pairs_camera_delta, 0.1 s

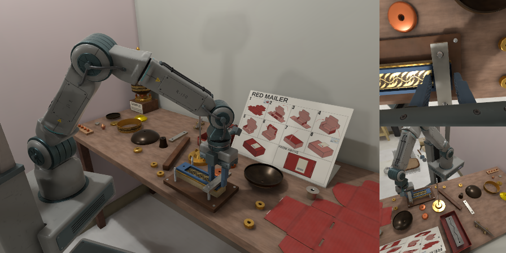R 89 170 756, 2 92 40, 74 25 -62, 37. Base. Camera 528, -3 -92 -40

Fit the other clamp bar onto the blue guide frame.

position x=-6 y=-20 z=-5 rotation rx=+0.1 ry=+0.0 rz=+0.0
